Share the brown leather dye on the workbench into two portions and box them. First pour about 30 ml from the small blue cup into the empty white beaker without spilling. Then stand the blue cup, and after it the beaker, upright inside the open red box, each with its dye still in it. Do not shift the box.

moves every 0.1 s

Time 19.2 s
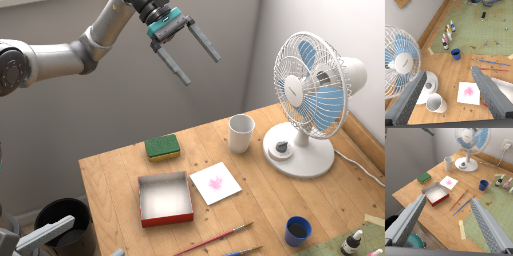C548 R473622311542553574585503448080e404640250 L513630412564554445427521435080e433652451

hold
L502502496
L506505490
L511510481500498502500
L516515472500495504500
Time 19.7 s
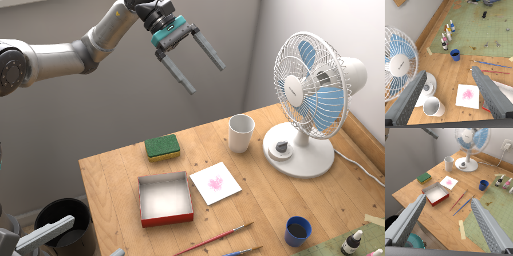C548 R473622311543553574585503448080e404640250 L516633406564555447428519433080e434651451

L520519466500492505500
L522522462500490507500
L520521465500490507500
L517517472500491506500e518471505
L514515476500492505500e518468504
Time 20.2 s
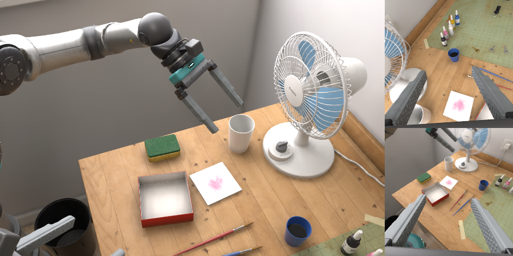C548 R473622311543553574585503448080e404640250 L527643389566563459439512421080e443641452

L513515478500493505500e520470499
L514515479500493505500e523487489
L515516479500492505500e525509478
L516517477500492506500e527520469
L519521474500491507500
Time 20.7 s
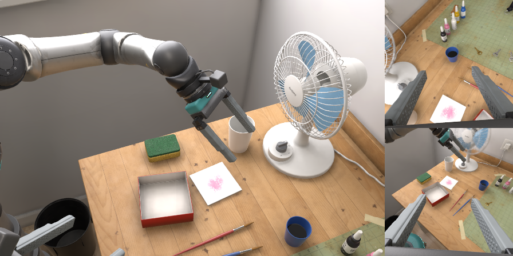C548 R473622311543553574585503448080e404640250 L536652378564570469451506413080e455638444

L523526470501489508500
L525530468501488508500
L525532470501488508500
L525535475501488508500
L526536479501488507500
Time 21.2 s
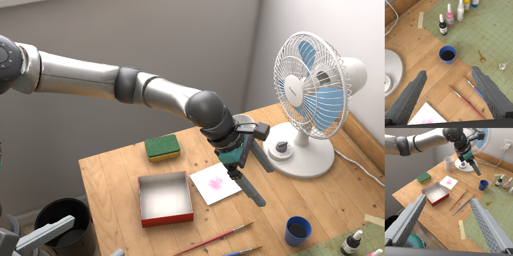C548 R473622311543553574585503448080e404640250 L548667364558579482469501405080e469647419

L526537484500491505500
L524536490500495503500
L519529495
L513520498
L507510500
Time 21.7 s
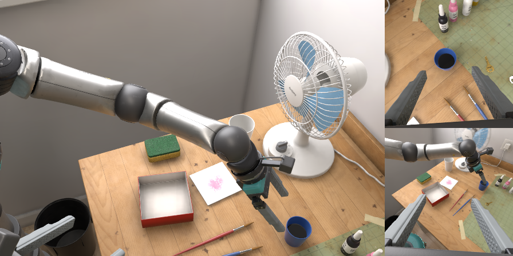C548 R473622311543553574585503448080e404640250 L559684358555583487477500403080e473648404

hold
hold
L504506502500500500494
L510512503
L516522501
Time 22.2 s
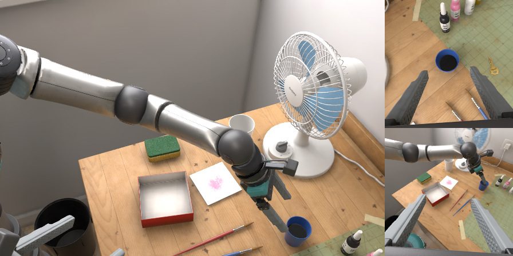C548 R473622311543553574585503448080e404640250 L563688359555583487477500403074e473648403

L520529499
L521531497
L520528496
L515521497501500499500
L509514499
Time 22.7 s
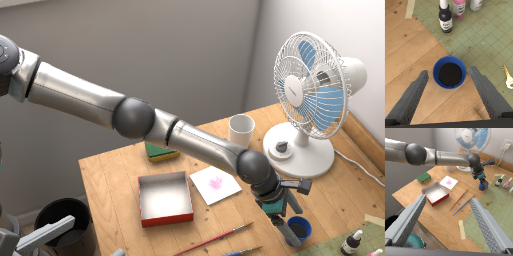C548 R473622311543553574585503448080e404640250 L572702357555583487477500403074e476643388

L505507500
L502502500
hold
hold
L500500501500499500493
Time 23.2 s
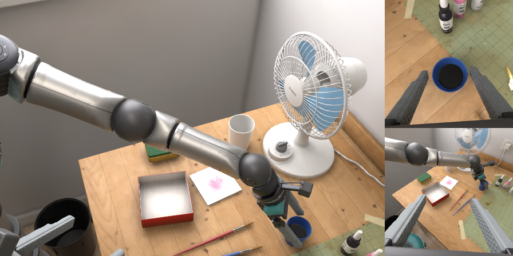C548 R473622311543553574585503448080e404640250 L573703357555583487477500403074e476641384

L500500500
L500500500500500500493
L500500500500500500493
L500500500500500500493
L500500500500500500493
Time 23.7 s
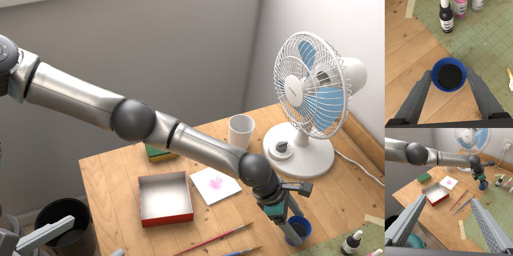C548 R473622311542553574585503448080e404640250 L573703357555583488478500403059e476641384

hold
L500500500500500500493
L500500500500500500504
hold
hold
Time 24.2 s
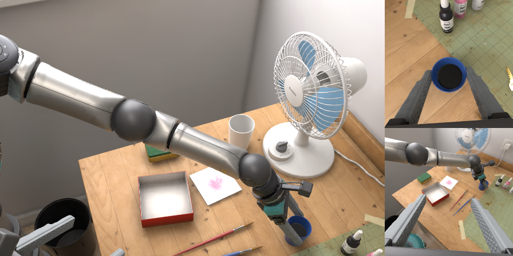C548 R473622311542553574586503448080e404640250 L573703357555583487478500403059e476641384

hold
hold
R500498500 L500498500
R500492500e500492500 L500492500e501491502
R500484500e500484500 L500483500e501482501
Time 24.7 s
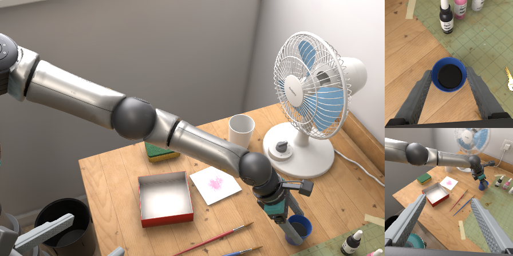C548 R473619311542553574586504448080e405639250 L573701357555583488478500402059e477640385

R500476500e501477500 L500475500e500478502
R500473500e502475500 L499473499e500479504
R500474500e502476500 L500474500e500479504
R500479500e500479500 L500478500e500480501
R500481500e499480500 L500480501e500480500
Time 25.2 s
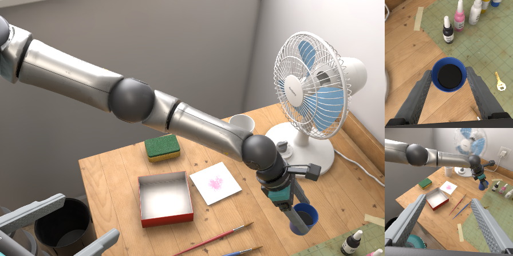C548 R473607311542553574586503448080e405626250 L573689357555583488478500402059e477628386

R500482500e498481500 L500482500e500479498
R500487500e497485500 L500487500e500480495
hold
hold
hold
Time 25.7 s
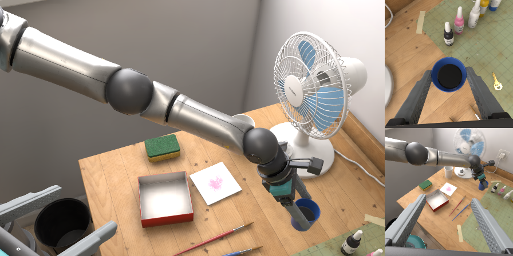C548 R473602311542553574585503448080e404620250 L573684357555583488478500403059e477621385

hold
hold
L500493500
L499486500
L494481504
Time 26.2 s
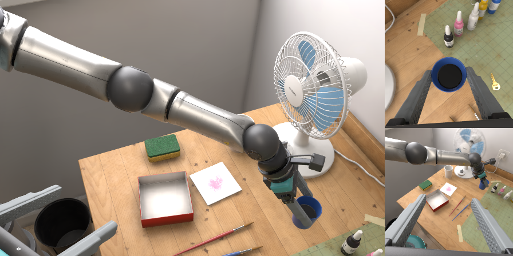C548 R473602311542553574586503448080e404620250 L573680357555582488478500402059e477622387

L487479510500501501500
L477482518501503501500
L469487522502504502500
L468493522503504502500
L473497520503505502500
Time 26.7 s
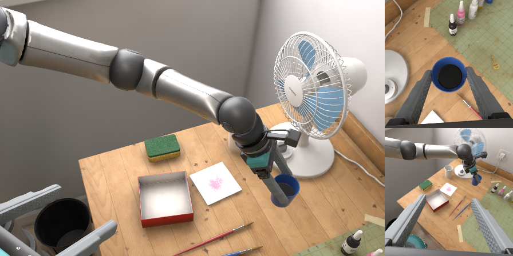C548 R473602311542553574586503448080e404620250 L559672367553584488472504404059e472628410

L477500518502505502500
L479500518502504503500
L477501524503505503500
L475501532504506503500
L477501541505507503500
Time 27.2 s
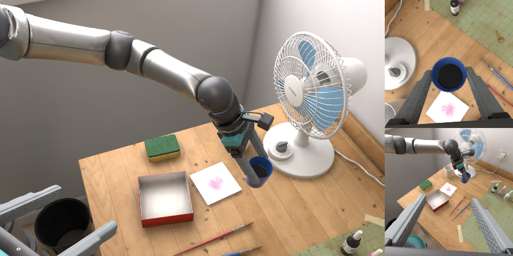C548 R473602311542553574586503448080e404620250 L546673381548587488462508408059e465628427

L482500546505508503500
L491500545505507503500
L498500541504506503500
L502501533503505502500
L504501527503504501500
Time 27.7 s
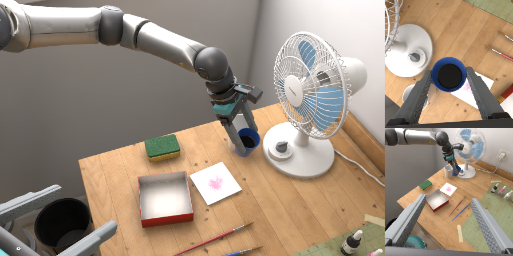C548 R473602311542553574586503448080e404620250 L543673402542590489451512414059e458621441

L504500529504504502500
L505499534504505502500
L504500542505506502500
L501500549505507502500
L496500552505507503500
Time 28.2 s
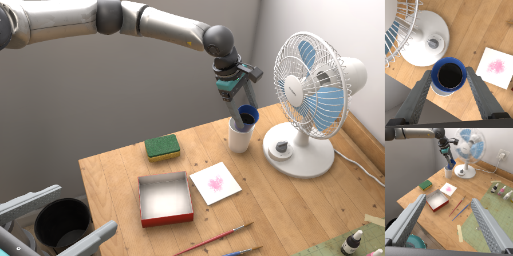C548 R473602311542553574586503448080e404620250 L544673423537592491441516421059e456616445

L493500551505507503500
L491501544505505502500
L490501535503503501500
L491500525
L494499517501501501500
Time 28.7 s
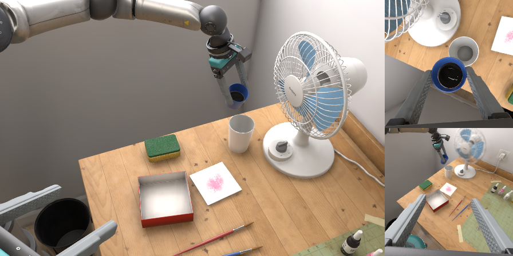C548 R473602311542553574586503448080e404620250 L539673442534594494435519426059e451610451

L497500509
L499500502
hold
hold
hold
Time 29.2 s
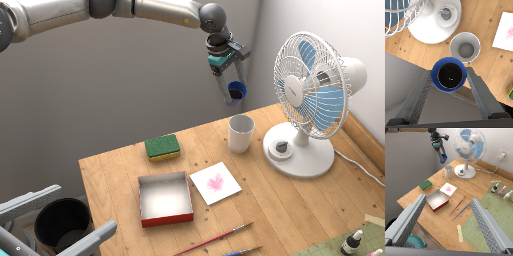C548 R473602311542553574586503448080e404620250 L538673444534594494435519426059e451609451

L500500500
hold
hold
hold
hold
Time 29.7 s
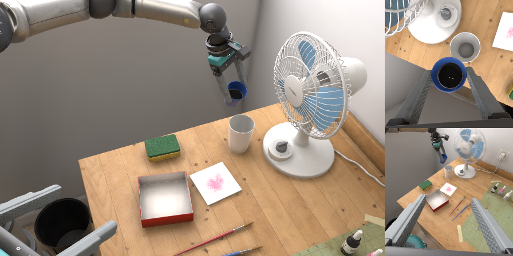C548 R473602311542553574586503448080e404620250 L538673444534594494435519426059e451609451

hold
hold
hold
L500499499502500501500
L501499499506500502500
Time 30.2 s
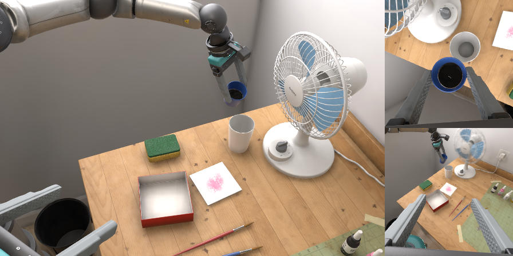C548 R473602311542553574585503448080e404620250 L538673444533594496435520427059e451610451

L502502496511500503500
L503506492514500504500
L504509489516500505500
L505509489517500505500
L504507491516500505500
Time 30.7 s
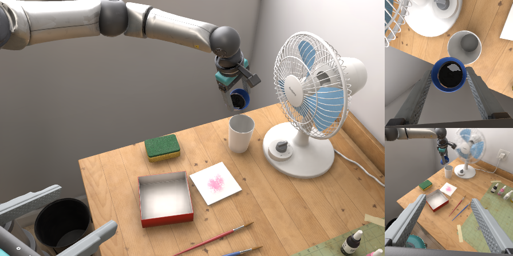C548 R473602311543553574585503448080e404620250 L540677440525595520433532433059e459615442

L503504493514500504500
L501502496512500503500
L500502498510500503500
L500502500508500502500
L500501500507500502500
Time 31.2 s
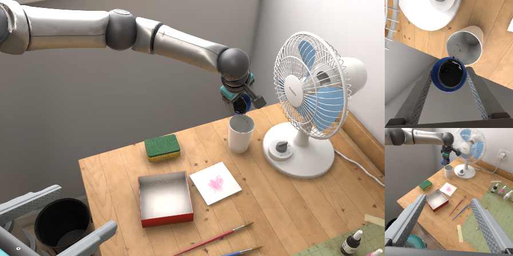C548 R473602311543553574585503448080e404620250 L541678438519590539431540440059e465619434

L500501499507500502500
L501501499507500502500
L501501499507500502500
L500501499507500502500
L500501498507500502500
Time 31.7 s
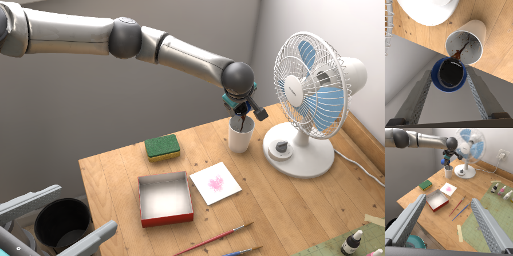C548 R473602311542553574585503448080e404620250 L541679438514584552429545446059e468620428

L500500499507500502500
L500501499507500503500
L500501499507500503500
L501500498507500502500
L501499499508500502500
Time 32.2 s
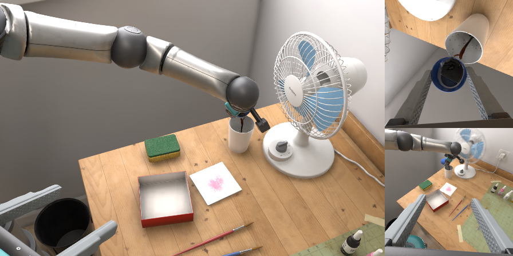C548 R473602311542553574585503448080e404620250 L541680437510577562427548452059e471621421

L500499499507500502500e505497489
L500498499505501501500
L500499499503500501500
L500500500502500501500e502497496
L501500500500500500500e502494500
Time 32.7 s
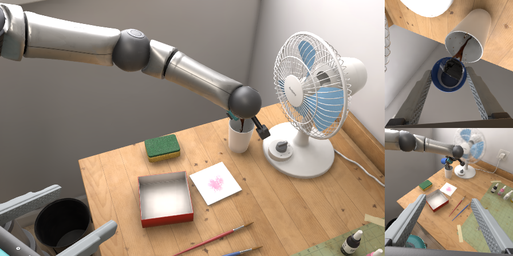C548 R473602311542553574585503448080e404620250 L541679437509573568425550456059e473620416

L500500501498500499500e500495506
L499501501493500498500e497494515
L499501502489500497500
L499500503485500496500
L499499502484500495500
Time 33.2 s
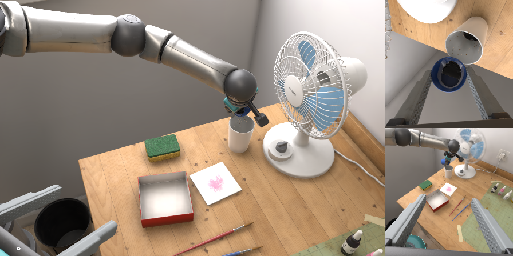C548 R473602311542553574586503448080e404620250 L541679438514583554428546448059e471617425

L499497502483500495500
L499497502483500495500
L499497503483500495500
L498497504483500495500
L497494506483500495500
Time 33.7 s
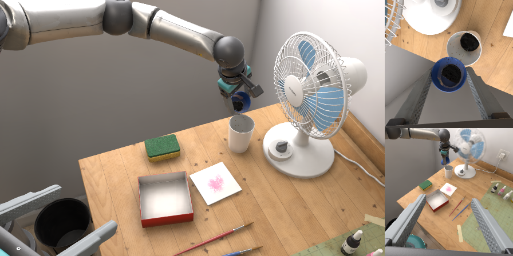C548 R473602311542553574586503448080e404620250 L540678439523594525432534435059e463613440

L497491509484500495500
L497488512484499495500
L496488512484499495500
L497491510485500496500
L498495506488500497500
